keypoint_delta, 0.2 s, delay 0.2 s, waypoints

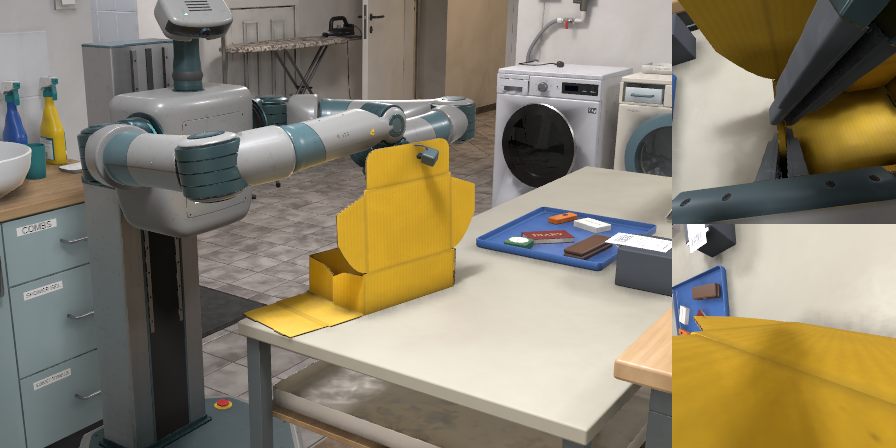R 167 484 1601, 35 89 30, -68 46 -57, 11. L 162 547 1620, 37 82 -43, -77 1 -64, 9. Base. Camera 570, 0 28 96, 100 0 0

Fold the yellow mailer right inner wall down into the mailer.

R456460477498513504417525427 L499498503511499507497499497 B500500500
